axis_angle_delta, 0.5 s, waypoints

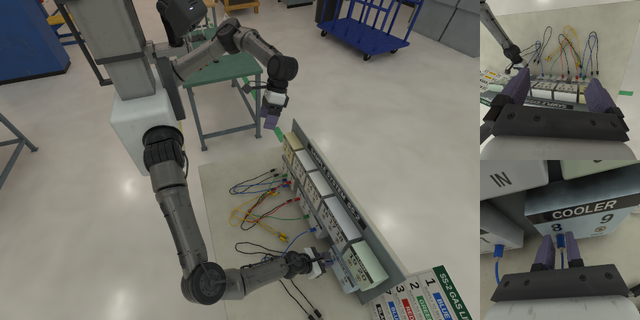R 513 -550 103, 88 -1 -47, -2 -100 0, 22. L 401 -166 524, -34 -21 -92, 17 94 -28, 94. Base. Camera 175 -768 1033, 13 66 -74, 96 -26 -6

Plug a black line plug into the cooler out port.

right position: -2.7 -2.4 0.0; rotation: 0.00 0.00 -1.00 18.4; gripper: 2.5
left position: 0.1 -0.1 0.1
base: 0.0 0.0 0.0
